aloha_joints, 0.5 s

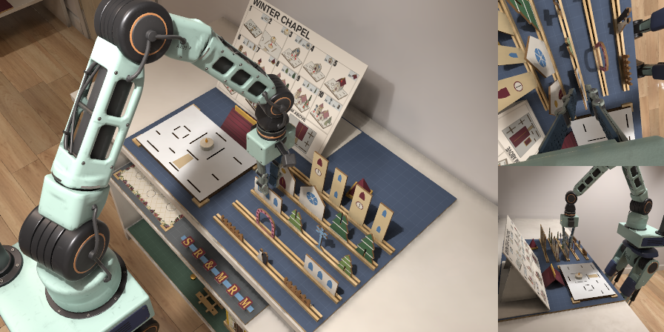R joints -19 36 -22 108 20 40 75, 502 6 917, -1 -1 -100, -100 0 1, 22. Torso joints 399. Base. Camera -45 -543 1914, 42 48 -77, 75 -66 0
[-0.324, 0.634, -0.390, 1.880, 0.348, 0.701, 1.305, 0.16, 0.399, 0.000, 0.000, 0.000]

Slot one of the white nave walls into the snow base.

[-0.311, 0.663, -0.375, 1.884, 0.364, 0.666, 1.292, 0.16, 0.399, 0.000, 0.000, 0.000]
